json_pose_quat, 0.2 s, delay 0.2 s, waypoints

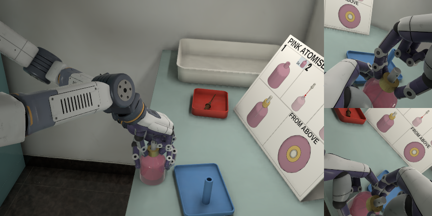R 668 18 893, 0 -1 -100, 85 52 0, 26, tips 15 26 124, 24 68 125, 6 66 125, -10 40 66, -21 39 60. L 667 18 847, 12 -87 -47, -99 -13 0, 58, tips 15 -11 124, 23 -83 125, 7 -85 125, -10 -43 56, -22 -42 51. Camera 729 -658 1449, -6 84 -54, 100 9 4
{"right": {"position": [0.668, 0.018, 0.893], "rotation": [0.002, 0.490, 0.872, -0.004], "gripper": 0.026, "thumb": [0.015, 0.026, 0.124], "index": [0.024, 0.068, 0.125], "middle": [0.006, 0.066, 0.125], "ring": [-0.010, 0.040, 0.066], "little": [-0.021, 0.039, 0.060]}, "left": {"position": [0.667, 0.018, 0.847], "rotation": [0.336, 0.645, -0.567, 0.387], "gripper": 0.058, "thumb": [0.015, -0.011, 0.124], "index": [0.023, -0.083, 0.125], "middle": [0.007, -0.085, 0.125], "ring": [-0.010, -0.043, 0.056], "little": [-0.022, -0.042, 0.051]}}

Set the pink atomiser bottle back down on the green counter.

{"right": {"position": [0.667, 0.019, 0.892], "rotation": [-0.001, 0.546, 0.838, -0.001], "gripper": 0.019, "thumb": [0.016, 0.033, 0.122], "index": [0.023, 0.064, 0.124], "middle": [0.006, 0.062, 0.123], "ring": [-0.010, 0.041, 0.064], "little": [-0.021, 0.039, 0.059]}, "left": {"rotation": [0.337, 0.644, -0.567, 0.387], "gripper": 0.043, "thumb": [0.016, -0.032, 0.121], "index": [0.022, -0.074, 0.125], "middle": [0.006, -0.073, 0.123], "ring": [-0.011, -0.043, 0.056], "little": [-0.021, -0.041, 0.052]}}
